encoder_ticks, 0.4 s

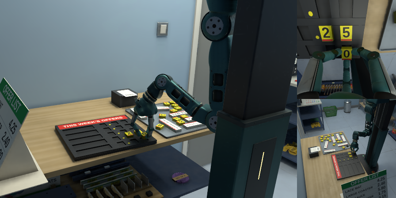R joints -25 -13 133 19 -84 153, 299 144 827, -1 -1 -100, -56 -83 1, 28, tips 0 -22 152, 20 12 152, -18 11 152. Torso joints 667. Base. Camera -674 781 1377, 79 -52 -32, -54 -84 5
1758,1897,3556,2266,1088,3793,28,0,-22,152,20,12,152,-18,11,152,667,0,0,2048

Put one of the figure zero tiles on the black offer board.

1759,1892,3546,2269,1103,3786,13,0,-12,148,7,3,145,-7,6,147,667,0,0,2048
